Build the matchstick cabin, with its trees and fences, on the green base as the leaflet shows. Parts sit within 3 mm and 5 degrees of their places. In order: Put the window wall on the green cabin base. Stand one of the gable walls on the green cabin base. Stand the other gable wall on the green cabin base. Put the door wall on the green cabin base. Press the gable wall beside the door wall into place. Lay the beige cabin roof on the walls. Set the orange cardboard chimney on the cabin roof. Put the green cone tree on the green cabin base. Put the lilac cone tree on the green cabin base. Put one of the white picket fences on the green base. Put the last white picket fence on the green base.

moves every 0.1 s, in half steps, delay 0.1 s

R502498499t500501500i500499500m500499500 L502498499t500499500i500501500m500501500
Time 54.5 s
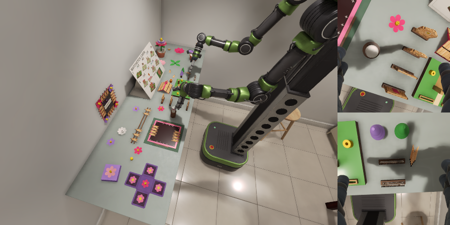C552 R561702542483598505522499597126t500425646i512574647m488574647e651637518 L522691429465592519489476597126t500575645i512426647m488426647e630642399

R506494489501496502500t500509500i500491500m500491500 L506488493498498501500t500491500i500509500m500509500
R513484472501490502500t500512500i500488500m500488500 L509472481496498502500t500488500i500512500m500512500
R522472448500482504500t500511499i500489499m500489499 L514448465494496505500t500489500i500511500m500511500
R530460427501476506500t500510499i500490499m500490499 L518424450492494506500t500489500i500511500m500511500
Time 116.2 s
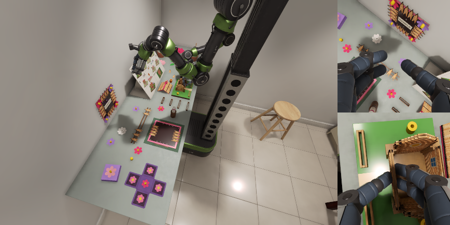C552 R547718496476588459405488529000t500491644i512507647m488507646e621640551 L460628421451585483467500594020t500519645i512482647m488482647e552641432

R503510501
R503508501
R503508501
hold
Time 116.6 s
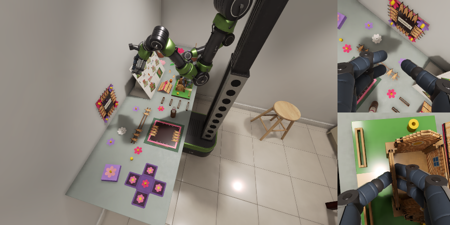C552 R547719496476588459405488529000t500491644i512507647m488507646e621640551 L460628421451585483467500594020t500519645i512482647m488482647e552641432

R501504502
hold
hold
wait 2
Rt500519490i500480489m500484492
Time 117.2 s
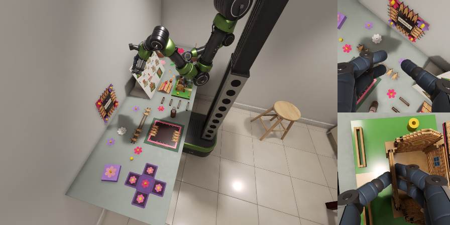C552 R547720496476588459405488529001t500490644i512508647m488508646e621640551 L460628421451585483467500594020t500519645i512482647m488482647e552641432

Rt500507497i500493497m500494498
Rt500499500i500501500m500501500
Rt500498500i500502500m500502500
Rt500497500i500503500m500503500
R502500499t500496500i500504500m500504500
Rt500493500i500507499m500508500
Rt500495501m500508500
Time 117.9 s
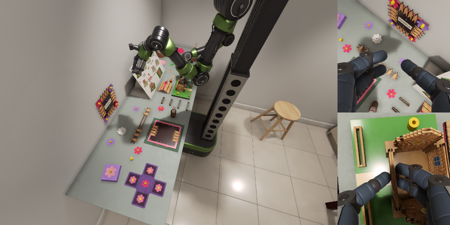C552 R547720496476588459405488529010t500485645i512513647m488512646e620640551 L460628421451585483467500594020t500519645i512482647m488482647e552641432

Ri500504500m500508500
hold
R503496501
R503480501
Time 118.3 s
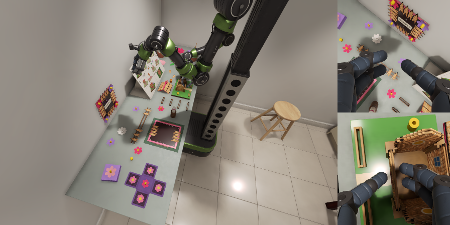C552 R547720496476588459405488529019t500482645i512517647m488519646e620640551 L460628421451585483467500594020t500519645i512482647m488482647e552641432

R501458502500502500500t500499500i500502500m500502501
R490434506500508500500m500500501
R479418513500516500500i500501500m500498500
R461418525497528499500
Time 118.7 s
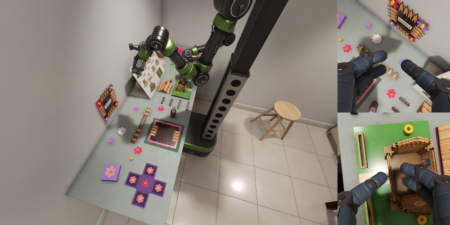C552 R545711497475588460406488533021t500481645i512518647m488520647e623639551 L460628421451585483467500594020t500519645i512482647m488482647e552641432

R447426535497538499500
R438434543497544499500
R435438547497546499500
R435440553497546499500
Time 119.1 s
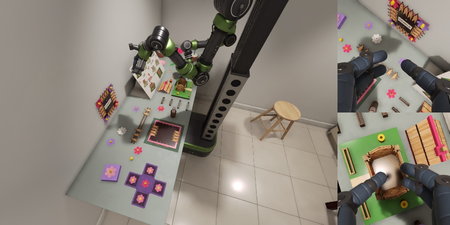C552 R535699504467588466416490554020t500481645i512518647m488519647e624639548 L460628421451585483467500594020t500519645i512482647m488482647e552641432

R439440556497546499500
R440440560498546501500
R442440563498546501500
R444438569496548502500
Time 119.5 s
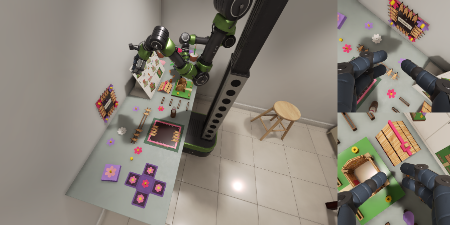C552 R524689514459588474434491574020t500481645i512518647m488519647e622640544 L460628421451585483467500594020t500519645i512482647m488482647e552641432

R448438572496548502500
R452438576498548501500
R454440578498546501500
R457440583498546501500
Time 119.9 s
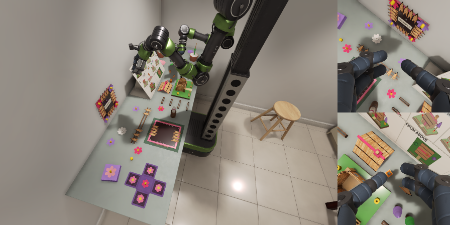C552 R515678527453587485457493590020t500481645i512518647m488519647e619641540 L460628421451585483467500594020t500519645i512482647m488482647e552641432

R460440586498546501500
R466440590498546501500
R469438593498546501500
R475438595499548503500
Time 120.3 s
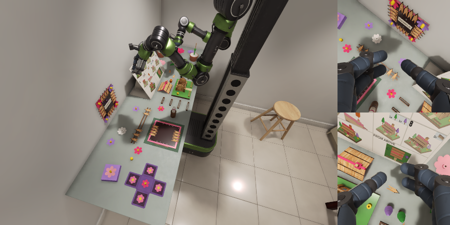C552 R509668542451587496483494598020t500481645i512518647m488519647e613642539 L460628421451585483467500594020t500519645i512482647m488482647e552641432

R478438598499548503500
R483440600499548503500
R487440603497546503500
R492440605499546503500
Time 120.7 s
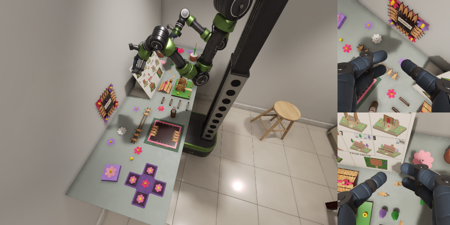C552 R505658559450586509511496599020t500481645i512518647m488519647e607642539 L460628421451585483467500594020t500519645i512482647m488482647e552641432

R496438606499546503500
R503438607499548503500
R508438607499548503500
R513438609499546503500
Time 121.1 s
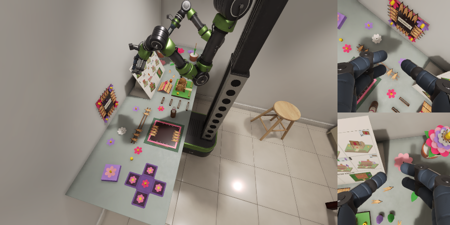C552 R504647578453586521537498593020t500481645i512518647m488519647e599643542 L460628421451585483467500594020t500519645i512482647m488482647e552641432

R518438610499546503500
R523440612499546503500
R528440610501546502500
R532442604501544502500
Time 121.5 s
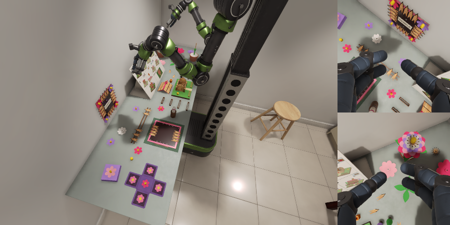C552 R508637597459586532561499579020t500481645i512518647m488519647e592643548 L460628421451585483467500594020t500519645i512482647m488482647e552641432

R534448592502540504500
R531460574501532502500
R524470553501524502500
R515482531
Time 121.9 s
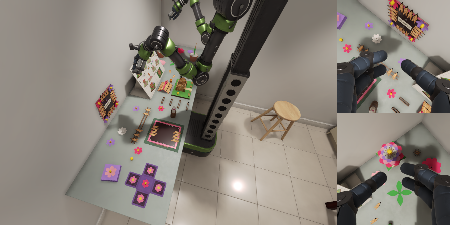C552 R513630611466585539576500566020t500481645i512518647m488519647e587642555 L460628421450585483467500594020t500519645i512482647m488482647e552641432

hold
hold
R502498499
hold
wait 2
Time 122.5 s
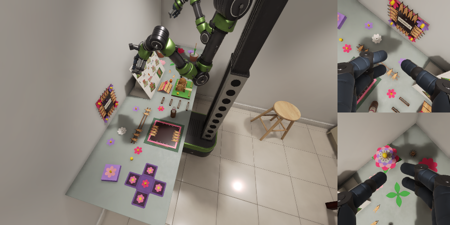C552 R513629613466585541577500564020t500481645i512518647m488519647e587641555 L460628421451585482467500594020t500519645i512482647m488482647e552641432

hold
R503498497
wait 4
B500502501
B499507503
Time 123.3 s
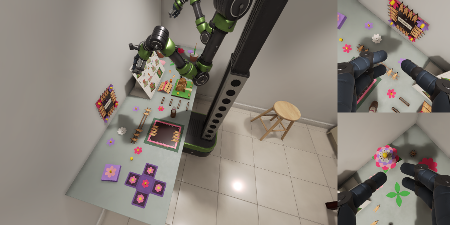C552 R513628613466585541577500564020t500481645i512518647m488519647e587641555 L460628421451585482467500594020t500519645i512482647m488482647e552641431

B498515505
B497524508
B496532511
B495540514
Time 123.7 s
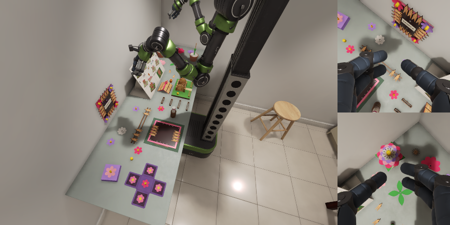C552 R510629605466585540576500565020t500481645i512518647m488519647e584641546 L460628412451585481465501594020t500519645i512482647m488482647e552641421

B494546517
B493552519
B492557521
B492561522
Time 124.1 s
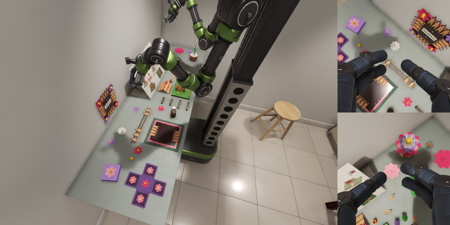C552 R502629579464585538573500569020t500481645i512518647m488519647e578641524 L461628384452585479461500592020t500519645i512482647m488482647e552641398

B491565523
B491567524
B491569525
B491569525
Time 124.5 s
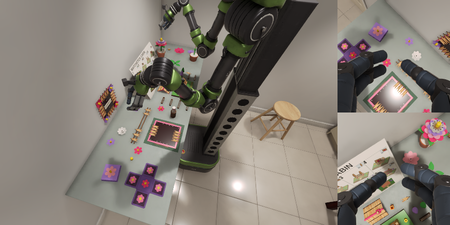C552 R492629545461585536568500574020t500481645i512518647m488519647e572641494 L465628348453585476455500589020t500519645i512482647m488482647e555641367

B490569525
B490567524
B491564523
B492560522
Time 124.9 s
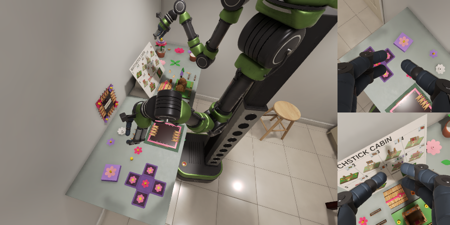C552 R484628508459585533562500578020t500481645i512518647m488519647e568641464 L471628309455585473448500586020t500519645i512482647m488482647e560641336

B493556521
B493550519
B494544516
B495537513
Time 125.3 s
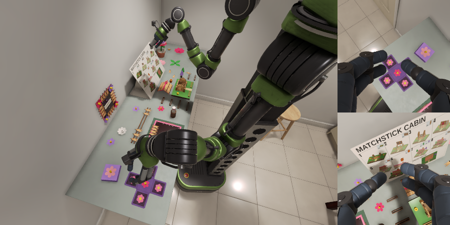C552 R480628478457585531558500582020t500481645i512518647m488519647e566641441 L479629279457585470443500582020t500519645i512482647m488482647e566641312

B497530510
B497522508
B498514505
B499506502
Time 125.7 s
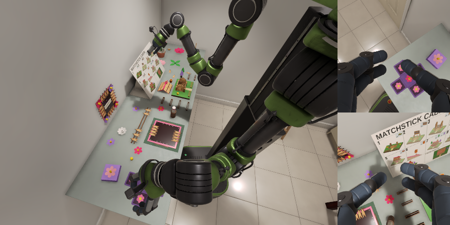C552 R479628463456585529555500583020t500481645i512518647m488519647e566641430 L483628264458585469441500581020t500519645i512482647m488482647e568641301

hold
hold
hold
hold
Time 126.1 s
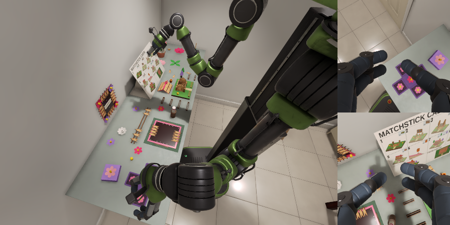C552 R479629463456585529555500583020t500481645i512518647m488519647e566641430 L483628264458585469441500581020t500519645i512482647m488482647e568641301

hold
hold
hold
hold
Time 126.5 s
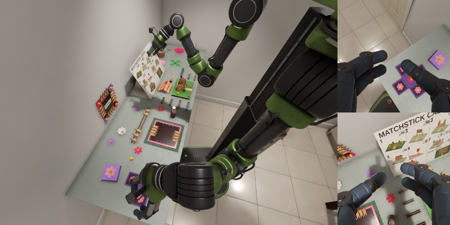C552 R479628463456585529555500583020t500481645i512518647m488519647e566641430 L484628264458585469441500581020t500519645i512482647m488482647e568641301

hold
R507512507498506498500
R511526513498514496500
R516548521495522492500
